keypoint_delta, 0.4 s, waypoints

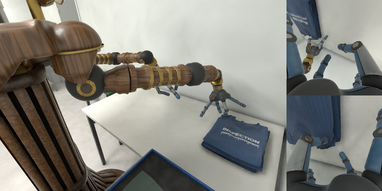R 518 629 840, 21 94 -26, 8 25 96, 62, tips 0 -41 179, 146 0 158, 0 40 179, -146 0 157. L 156 435 863, 54 84 0, -83 53 -19, 40, tips 0 30 179, 146 0 158, 0 -30 179, -146 0 158. Base. Camera 694, -4 47 88, 100 8 0

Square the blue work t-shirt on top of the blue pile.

R499495500501502505500499496t500501500i500500501m500500501r500500500 L500500500496502499504498501t500500500i500500500m500500500r500500500 B500500500
